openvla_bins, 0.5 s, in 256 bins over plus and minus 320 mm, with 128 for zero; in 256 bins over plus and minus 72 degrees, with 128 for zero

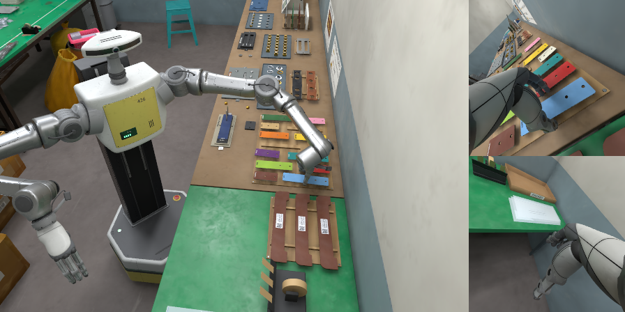R -492 323 1061, 2 73 68, 62 53 -58, 104, tips 9 -10 133, 25 112 135, 7 113 135, -11 113 131. L 319 90 1524, 2 73 68, -18 67 -72, 65, tips 12 -10 134, 26 -91 135, 7 -92 136, -11 -43 72. Base. Camera 1139, -2 -73 -68

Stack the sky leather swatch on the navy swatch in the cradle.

128 128 128 128 128 128 255 128 128 128 128 128 128 128 128 128 128 128 128 128 132 131 128 128 128 81 129 125 128 128 132 128 128 132 128 128 128 128 128 128 128
